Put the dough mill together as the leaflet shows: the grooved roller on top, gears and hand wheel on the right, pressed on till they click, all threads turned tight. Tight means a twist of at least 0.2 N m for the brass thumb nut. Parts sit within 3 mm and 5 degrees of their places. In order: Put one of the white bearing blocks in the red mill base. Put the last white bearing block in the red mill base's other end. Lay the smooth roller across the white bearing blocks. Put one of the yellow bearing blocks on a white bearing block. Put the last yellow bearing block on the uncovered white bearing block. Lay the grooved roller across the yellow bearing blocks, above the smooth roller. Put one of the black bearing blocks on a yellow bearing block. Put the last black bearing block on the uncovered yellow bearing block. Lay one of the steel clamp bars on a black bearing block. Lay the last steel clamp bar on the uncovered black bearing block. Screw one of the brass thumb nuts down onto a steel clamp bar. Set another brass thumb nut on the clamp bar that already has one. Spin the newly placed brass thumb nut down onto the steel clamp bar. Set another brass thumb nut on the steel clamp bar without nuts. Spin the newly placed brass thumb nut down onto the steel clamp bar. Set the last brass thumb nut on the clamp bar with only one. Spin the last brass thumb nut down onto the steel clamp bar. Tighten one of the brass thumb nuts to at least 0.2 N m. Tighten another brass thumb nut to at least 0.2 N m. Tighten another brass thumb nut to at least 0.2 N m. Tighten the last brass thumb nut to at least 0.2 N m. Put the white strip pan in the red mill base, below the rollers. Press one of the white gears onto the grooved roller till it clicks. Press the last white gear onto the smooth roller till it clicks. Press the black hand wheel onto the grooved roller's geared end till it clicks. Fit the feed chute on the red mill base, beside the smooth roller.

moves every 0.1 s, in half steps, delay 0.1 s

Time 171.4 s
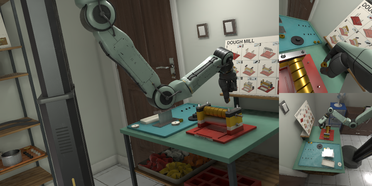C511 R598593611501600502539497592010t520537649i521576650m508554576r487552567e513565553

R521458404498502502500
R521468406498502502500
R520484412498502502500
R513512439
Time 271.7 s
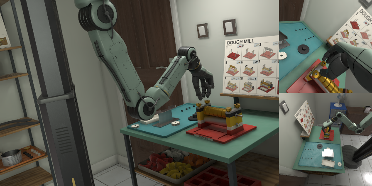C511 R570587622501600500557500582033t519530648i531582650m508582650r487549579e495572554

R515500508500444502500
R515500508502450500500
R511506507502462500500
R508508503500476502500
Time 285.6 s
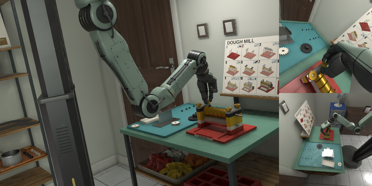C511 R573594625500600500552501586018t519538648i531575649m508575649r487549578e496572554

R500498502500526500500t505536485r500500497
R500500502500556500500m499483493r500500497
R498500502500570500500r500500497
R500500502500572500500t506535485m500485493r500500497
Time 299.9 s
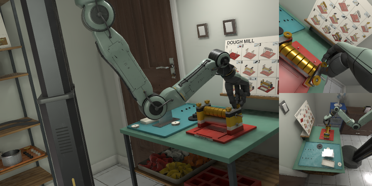C511 R600594585500600499577500564018t519537649i531575650m508574650r487548579e503571544

R500498500500520500500t504534487i498485495m499487494
R500498500500548500500t505535485i497483494m500486493r500500497
R500498502498566500500m500485494r500500497
R500498502498572498500m500486494r500500497
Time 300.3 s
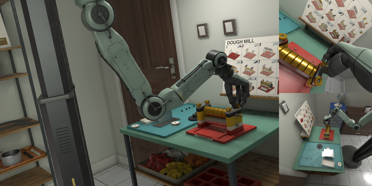C511 R599594585500600500587501550016t519540648i531575650m508573649r487548575e500572545

R500498502500572498500t504533486r500501497
R502498502500570498500t504532487i498484494m499487494r500501497
R502498502498552500500t504530488r500501497
R502498500498524500500t504529489i498485495m499488495r500501497
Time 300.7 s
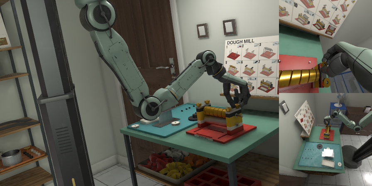C511 R599594585500600500600500493016t519539648i531575650m508574649r487549571e498572550

R502498500t503528489i497486495
Rt503527490m499489495r500501498
Ri498487496r500502499
R502498500500520500500t503526490
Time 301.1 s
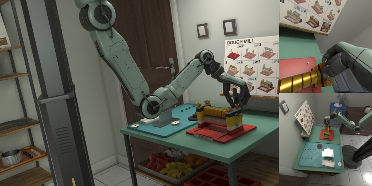C511 R599594585500600499599500487016t519539648i531575650m508574649r487551568e498572551

R502498500500552500500
R502498500500568500500t503523492i498489496m500491496
R502498500498550500500t501510498i499495499m500496499
R502498500498520500500t500499500i500501500m499500500
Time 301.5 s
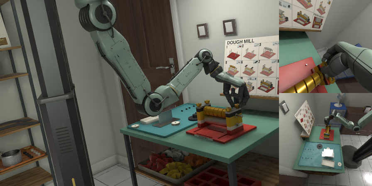C511 R599594586500600500588500453016t519539648i532575650m508574649r487552567e502569556

Rm500501500
Ri500501500
Rt501501500i500501500m500501500
Rt500499500i500503500m500502500
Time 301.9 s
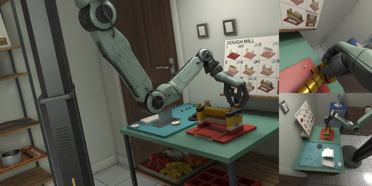C511 R599594586500600499586499449021t519536649i532577650m507575649r487552567e502569557

Rt501494499i500506500m500506500r500499502
Rt501494499i499505500r500498506
Rt501496500i499502500r500499506
R500500500500498500500m501501500r500499507
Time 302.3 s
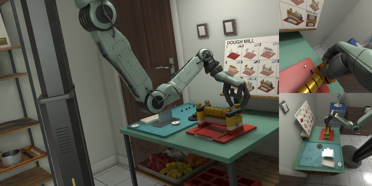C511 R600594585500600499586499449031t519531648i531582650m507580649r487550571e502569557

R500500500500474500500r500499506
R498500500500444502500t500501500r500498505
R498500498500428502500
R498500496502426500500
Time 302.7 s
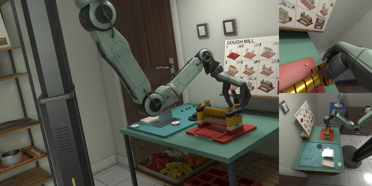C511 R599594586499600498597500475031t519531649i531581650m508581649r487549579e500571554

R500500498502426500500r500500501
R500500498502428500500
R500500498502428500500
R500500498502428500500
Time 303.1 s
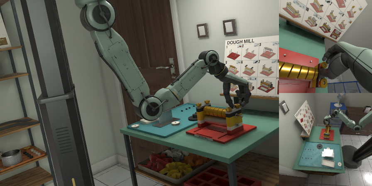C511 R599594585500600499595501530031t519531649i531581650m508581649r487549580e498572547

R500500498502434500500t500501500i500499500m500499500
R502500498502458500500t500505500i500495500m500496500
Rt500508500i500492500m500492500
Rt500504500i500495500m500496500
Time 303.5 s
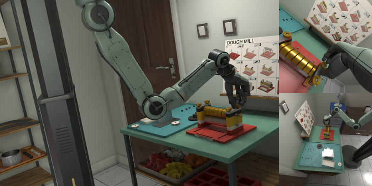C511 R600594585500600499577500564023t520535649i531577650m508577649r487549580e503571544

R498500500i500495500m500496500
Rt501506498i499497499m500497499r500500499
Rt502521493i498490497m499490496r500500497
Rt504534487i497484494m499484493r500500496
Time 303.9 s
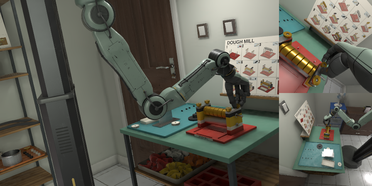C511 R600594585500600499577500564018t520538648i530574650m508575650r487549579e503571544

R500500500500504500500t504536485i498482493m499483492
R500500500500530500500i497481493m499483492r500500497
R500500502500558500500t504535485m499483492r500500497
R500500502498570500500r500500497
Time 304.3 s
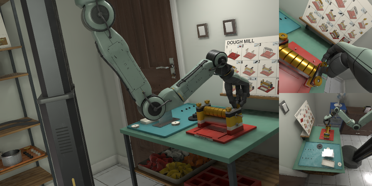C511 R599594585500600500586500551015t519540648i531574650m508573649r487549575e501572544

R500500502498572500500t505533486i497483493m500485493r500501497
R500500500498572498500t505531487i498484494r500501497
R500500500500566498500t506530488m499486494r500501497
R500498500500540500500t506529489i497486495r500501497
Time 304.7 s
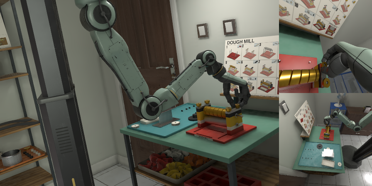C511 R599594585500600499600500499015t518539648i532573649m508573649r487550571e497572549

R502498500498514500500t506528489m499487494
Rt507527490r500501498
Rt506527490m500488495r500501499
R502498498500504500500
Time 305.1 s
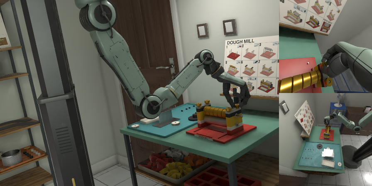C511 R599594585500600499599500487015t518539648i531573649m507573649r487551568e498572551

R502500500500532500500
R502500500500562500500
R502500500500564500500t504517495i498491497m500492497
R500498500500538500500t501504499i500498499m500498499
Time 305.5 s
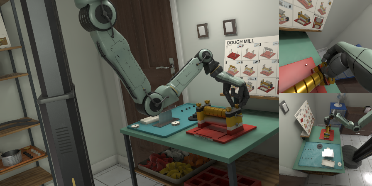C511 R599594586500600499589499454015t517539648i531573649m507573649r487551568e501570556

Rt501500500i500501500m500501500
Rt501500500i500501500
Rt501500500i500501500
R500500500t501500500i500501500m500501500
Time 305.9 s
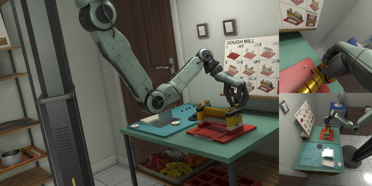C511 R599594586500600499586500449019t517537648i532575650m507575649r487551568e502569557

Rt501497500i499504500m500504500
Rt502494500i499507500m500507500r500498504
Rt502494500r500497507
Rt501497500i500502500m501502500r500497508
R500500500500490500500t501499500m501500500r500499507
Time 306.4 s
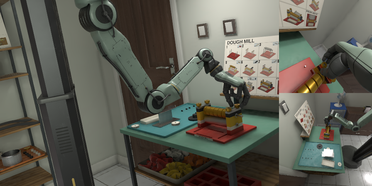C511 R599594585500600499586500449032t519531648i531582650m507581649r487549573e502569557

R500500500500462500500r500500505
R500500498500436500500
R498500496500426500500
R498500498502426500500
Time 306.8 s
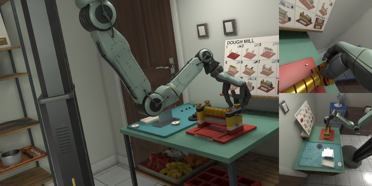C511 R599594586500600499598500481031t519531648i531581650m508581649r487548579e498572551

R500500500502428500500
R502500500502428500500
R500500498502428500500
R500500496502428500500
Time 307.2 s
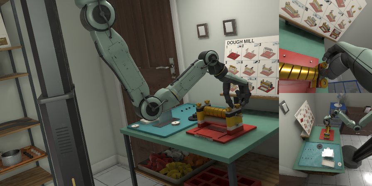C511 R599594586500600499596501529031t519531648i531581650m508581649r487548579e498572547

R500500498500442500500t500502500i500498500m500498500
R500498500500470500500t500506500i500494500m500494500
R500500500t500509500i500491500m500491500
Rt500503500i500496500m500496500
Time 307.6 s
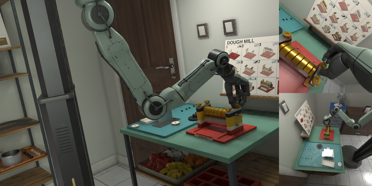C511 R600594585501600499577500564024t519534648i531577650m508577650r487548579e503571544

Rt500499500i499500500m499500500
Rt501511496i499495498m499495497r500500499
Rt503526491i498488496m499488495r500500497
Rt504536485i497482493m499483492r500500496
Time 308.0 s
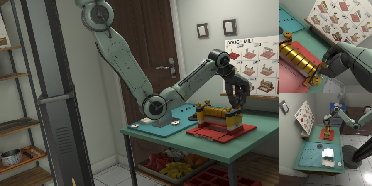C511 R600594585500600499577501564019t520537648i531575650m508575649r487548579e503571544

R500498500500514500500
R500498500500542500500i497482494m500484493r500500497
R500498500500564500500r500500497
R500498500500570498500r500500497
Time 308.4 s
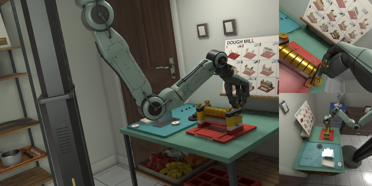C511 R599594585500600499585501552016t518539647i530574649m507574649r487548575e500572545

R500500500500572498500m499482492r500501497
R500500500500572500500t509533487i497485494m499483492r500501497
R502498498498558500500t510531488i497486495r500501497
R500498498498530500500
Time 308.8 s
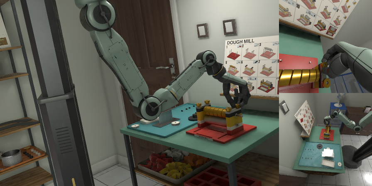C511 R599594586500600500600500495014t514540647i531572649m507574649r487549570e498572550

Rt511529489i498487495m500485493r500501498
R500498496t512528489r500502499
Rt512527490i497488495r500502499
R502498498500514500500t511526491m500486494
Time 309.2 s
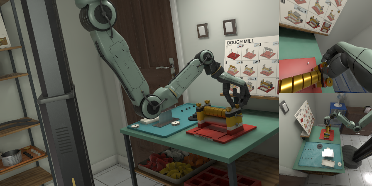C511 R599594586500600499599500488014t515540647i532571649m507574649r487551568e498572551

R502498498500546500500
R500498498500570500500t510525491i497489496m500487494
R500500498500556500500t505512496i499495498m500493497
R500498498498526500500t500500499i500499500m499500500
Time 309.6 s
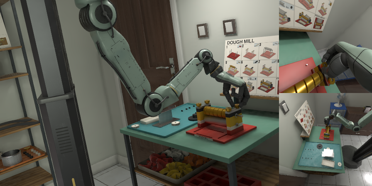C511 R599594586501600500589499454015t516539647i531572649m508575649r487552568e501569556

Rt501500500i500501500m499500500
Rt501500500
Rt501500500i499501500m500501500
Rt501500500i499501500m500502500
